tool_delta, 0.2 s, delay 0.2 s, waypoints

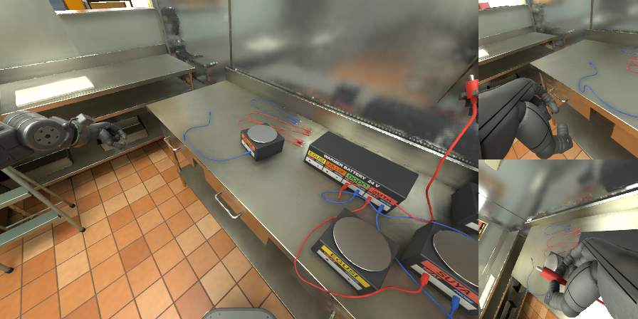R 383 129 282, -94 14 32, 35 47 81, 3, tips 16 27 91, 15 48 93, 5 38 54, -8 35 48, -18 35 44. L -361 351 428, 50 84 20, 34 2 -94, 8, tips 15 -25 90, 15 -54 91, 5 -36 62, -8 -34 55, -18 -33 50. Base. Head 0 45. Camera 560, 0 71 71, 100 0 0

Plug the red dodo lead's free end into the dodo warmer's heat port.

R500500500500500500497t499505497i501496498m500499501r500500500l500500500 L499500500500500499501t500500500i500500500m499500500l500500500 B486488609 E500500
